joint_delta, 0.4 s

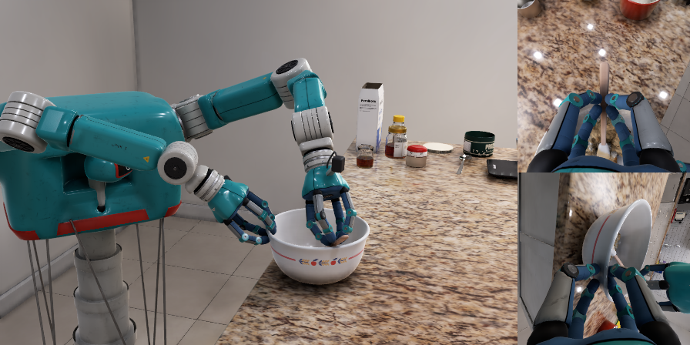R joints 116 9 -104 57 127 -22 44, 562 218 92, 36 69 -63, 83 7 55, 12, tips 0 -17 122, 10 0 123, 0 9 124, -18 0 123. L joints 109 58 -106 72 -77 45 -22, 690 284 115, 59 -13 -80, 39 -82 42, 11, tips 0 12 121, 12 0 122, 0 -12 122, -14 0 123. Torso joints 377. Camera 1475 -268 536, -85 43 -30, 45 89 0

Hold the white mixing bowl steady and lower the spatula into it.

R500502499504499505502488t500501500i495500498m500493496r508500497 L500500500500500500500489t500504500i501500498m500500498r502500497
